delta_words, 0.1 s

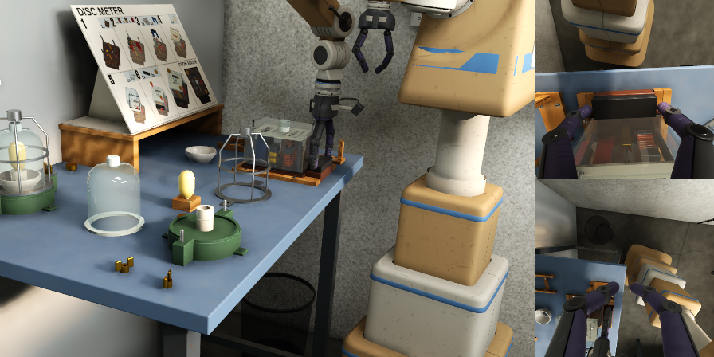R 282 183 1537, 0 100 0, 95 0 -30, 15, tips 0 -16 146, 0 15 147. L 145 368 1306, -1 100 -1, -38 -1 -93, 96, tips 0 56 146, 0 -56 147. Base. Camera 413, 2 31 95, 100 -5 0

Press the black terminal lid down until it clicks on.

R right 0 close 1t500499500i500500500 L right 0 open 4t500503500i500499500 B500500500
